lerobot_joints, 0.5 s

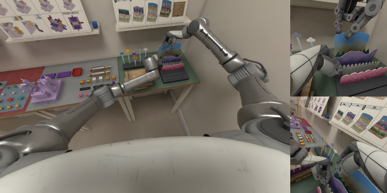R joints 48 49 -31 90 85 -58 -4, 743 -215 197, 0 35 -94, 74 63 23, 4, tips 16 36 134, 17 65 135, 7 47 80, -11 43 71. L joints 52 3 -60 69 3 -50 103, 730 -207 72, 18 -59 -79, -98 -17 -10, 0, tips 18 -47 133, 18 -58 135, 7 -47 71, -11 -44 63. Torso joints 758. Base. Camera 124 -10 619, 50 -5 -86, -11 -99 0
{"right_j1.pos": 48.1, "right_j2.pos": 49.4, "right_j3.pos": -31.4, "right_j4.pos": 90.1, "right_j5.pos": 85.0, "right_j6.pos": -58.2, "right_j7.pos": -3.6, "right_grip.pos": 4, "right_thumb_x.pos": 16.2, "right_thumb_y.pos": 36.1, "right_thumb_z.pos": 134.0, "right_index_x.pos": 17.2, "right_index_y.pos": 65.3, "right_index_z.pos": 135.4, "right_middle_x.pos": 7.0, "right_middle_y.pos": 47.1, "right_middle_z.pos": 79.7, "right_ring_x.pos": -10.6, "right_ring_y.pos": 43.2, "right_ring_z.pos": 71.2, "left_j1.pos": 51.7, "left_j2.pos": 2.9, "left_j3.pos": -60.3, "left_j4.pos": 68.6, "left_j5.pos": 3.5, "left_j6.pos": -49.9, "left_j7.pos": 103.3, "left_grip.pos": 0, "left_thumb_x.pos": 18.0, "left_thumb_y.pos": -47.0, "left_thumb_z.pos": 133.4, "left_index_x.pos": 17.9, "left_index_y.pos": -57.9, "left_index_z.pos": 135.3, "left_middle_x.pos": 6.7, "left_middle_y.pos": -47.2, "left_middle_z.pos": 70.8, "left_ring_x.pos": -10.7, "left_ring_y.pos": -44.3, "left_ring_z.pos": 62.6, "t1.pos": 757.7, "forward.pos": 0.0, "left.pos": 0.0, "turn_left.pos": 0.0}

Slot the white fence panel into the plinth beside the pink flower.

{"right_j1.pos": 48.1, "right_j2.pos": 49.4, "right_j3.pos": -31.4, "right_j4.pos": 90.3, "right_j5.pos": 84.9, "right_j6.pos": -58.2, "right_j7.pos": -3.5, "right_grip.pos": 4, "right_thumb_x.pos": 16.0, "right_thumb_y.pos": 35.7, "right_thumb_z.pos": 133.6, "right_index_x.pos": 17.2, "right_index_y.pos": 65.2, "right_index_z.pos": 135.4, "right_middle_x.pos": 6.9, "right_middle_y.pos": 47.3, "right_middle_z.pos": 79.5, "right_ring_x.pos": -10.6, "right_ring_y.pos": 43.2, "right_ring_z.pos": 71.3, "left_j1.pos": 53.8, "left_j2.pos": 8.7, "left_j3.pos": -58.0, "left_j4.pos": 82.5, "left_j5.pos": 8.9, "left_j6.pos": -60.1, "left_j7.pos": 101.2, "left_grip.pos": 0, "left_thumb_x.pos": 23.0, "left_thumb_y.pos": -86.9, "left_thumb_z.pos": 109.4, "left_index_x.pos": 27.0, "left_index_y.pos": -16.1, "left_index_z.pos": 107.4, "left_middle_x.pos": 6.8, "left_middle_y.pos": -48.3, "left_middle_z.pos": 67.9, "left_ring_x.pos": -10.7, "left_ring_y.pos": -46.0, "left_ring_z.pos": 60.8, "t1.pos": 757.5, "forward.pos": 0.0, "left.pos": 0.0, "turn_left.pos": 0.0}
